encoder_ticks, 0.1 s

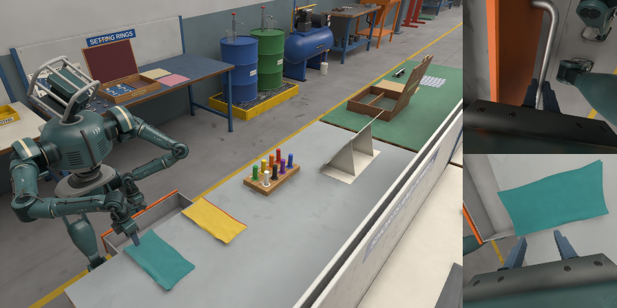R joints 87 20 -86 70 91 -86 -40, 553 -72 951, -1 13 -99, 100 0 -1, 55. L joints 56 35 -125 131 15 -81 26, 217 123 717, 29 -3 -96, -96 1 -29, 13. Torso joints 390. Base. Camera 1451 -398 1889, -60 59 -54, 71 70 -3
3037,2274,1067,2848,3089,1065,1598,55,2689,2451,626,3541,2214,1129,2347,13,390,0,0,2048

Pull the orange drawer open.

3038,2273,1066,2848,3088,1064,1599,55,2689,2451,617,3553,2260,1128,2338,0,390,0,0,2048
